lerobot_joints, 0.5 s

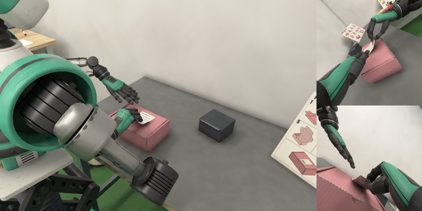R joints 35 37 -96 115 -66 -83 104, 399 -25 900, 83 8 -55, 55 6 83, 0, tips 15 42 123, 20 53 124, 4 53 124, -12 49 121, -28 52 109. L joints 36 53 -49 98 97 -53 -58, 450 144 871, 6 -17 -98, -22 96 -18, 30, tips 55 -104 74, 27 -143 97, 4 -153 102, -18 -145 97, -40 -123 85. Torso joints 315. Base. Camera -119 -643 1510, 61 56 -56, 68 -73 0
{"right_j1.pos": 35.5, "right_j2.pos": 37.4, "right_j3.pos": -96.2, "right_j4.pos": 114.7, "right_j5.pos": -66.1, "right_j6.pos": -83.2, "right_j7.pos": 103.7, "right_grip.pos": 0, "right_thumb_x.pos": 14.9, "right_thumb_y.pos": 41.9, "right_thumb_z.pos": 123.3, "right_index_x.pos": 20.5, "right_index_y.pos": 53.2, "right_index_z.pos": 124.4, "right_middle_x.pos": 4.3, "right_middle_y.pos": 53.3, "right_middle_z.pos": 123.9, "right_ring_x.pos": -12.0, "right_ring_y.pos": 48.7, "right_ring_z.pos": 120.9, "right_little_x.pos": -27.8, "right_little_y.pos": 52.1, "right_little_z.pos": 108.7, "left_j1.pos": 36.0, "left_j2.pos": 53.5, "left_j3.pos": -48.8, "left_j4.pos": 98.3, "left_j5.pos": 96.5, "left_j6.pos": -53.2, "left_j7.pos": -57.9, "left_grip.pos": 31, "left_thumb_x.pos": 55.5, "left_thumb_y.pos": -103.7, "left_thumb_z.pos": 74.5, "left_index_x.pos": 26.9, "left_index_y.pos": -143.4, "left_index_z.pos": 97.0, "left_middle_x.pos": 4.3, "left_middle_y.pos": -153.2, "left_middle_z.pos": 101.7, "left_ring_x.pos": -18.2, "left_ring_y.pos": -144.9, "left_ring_z.pos": 97.4, "left_little_x.pos": -40.0, "left_little_y.pos": -122.7, "left_little_z.pos": 85.4, "t1.pos": 314.6, "forward.pos": 0.0, "left.pos": 0.0, "turn_left.pos": 0.0}

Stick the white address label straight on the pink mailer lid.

{"right_j1.pos": 34.9, "right_j2.pos": 37.2, "right_j3.pos": -96.6, "right_j4.pos": 112.1, "right_j5.pos": -67.2, "right_j6.pos": -82.2, "right_j7.pos": 106.1, "right_grip.pos": 0, "right_thumb_x.pos": 16.1, "right_thumb_y.pos": 50.4, "right_thumb_z.pos": 120.6, "right_index_x.pos": 20.8, "right_index_y.pos": 49.2, "right_index_z.pos": 122.5, "right_middle_x.pos": 4.6, "right_middle_y.pos": 51.4, "right_middle_z.pos": 123.1, "right_ring_x.pos": -12.0, "right_ring_y.pos": 48.6, "right_ring_z.pos": 120.8, "right_little_x.pos": -27.7, "right_little_y.pos": 52.0, "right_little_z.pos": 108.7, "left_j1.pos": 37.8, "left_j2.pos": 47.0, "left_j3.pos": -51.9, "left_j4.pos": 96.3, "left_j5.pos": 90.4, "left_j6.pos": -51.6, "left_j7.pos": -53.4, "left_grip.pos": 31, "left_thumb_x.pos": 55.6, "left_thumb_y.pos": -103.7, "left_thumb_z.pos": 74.5, "left_index_x.pos": 27.0, "left_index_y.pos": -142.8, "left_index_z.pos": 97.8, "left_middle_x.pos": 4.1, "left_middle_y.pos": -153.4, "left_middle_z.pos": 102.4, "left_ring_x.pos": -18.0, "left_ring_y.pos": -144.5, "left_ring_z.pos": 97.7, "left_little_x.pos": -39.9, "left_little_y.pos": -122.6, "left_little_z.pos": 85.5, "t1.pos": 314.6, "forward.pos": 0.2, "left.pos": 0.0, "turn_left.pos": 0.0}
